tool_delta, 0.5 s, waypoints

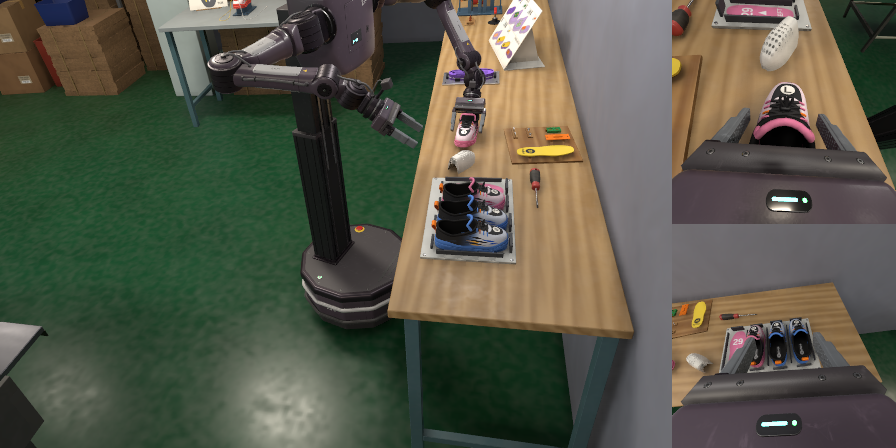R 135 721 1327, 79 57 -22, -27 0 -96, 82. L 388 1012 1869, -27 64 -72, -94 0 35, 96. Base. Camera 1061, -7 60 80, 99 12 0

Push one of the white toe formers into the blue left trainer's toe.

R500500500 L499499502500500500460 B500500500
